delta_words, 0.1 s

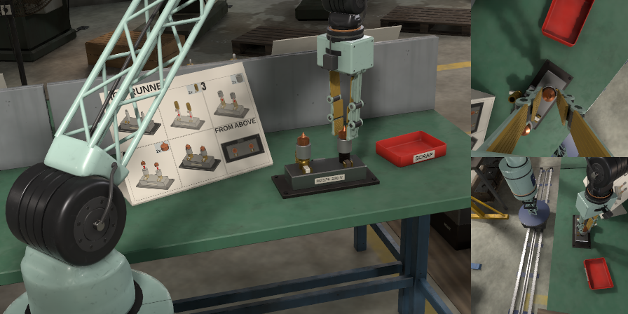R 235 693 1645, 0 100 0, 62 0 -79, 38. Camera 1691, -3 42 91, 100 7 0

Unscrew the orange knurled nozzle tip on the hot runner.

R right 0 cw 4
